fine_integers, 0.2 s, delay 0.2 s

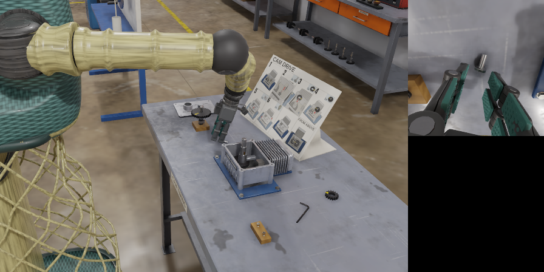R 691 58 901, -25 7 -97, -29 -96 0, 34. Base. Camera 260 -1306 1757, 22 83 -52, 97 -25 3
69113,5804,90097,-30488,4489,4027,3443,0,0,0

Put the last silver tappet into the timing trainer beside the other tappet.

69056,5812,89142,-30490,4485,4024,3442,23,0,0
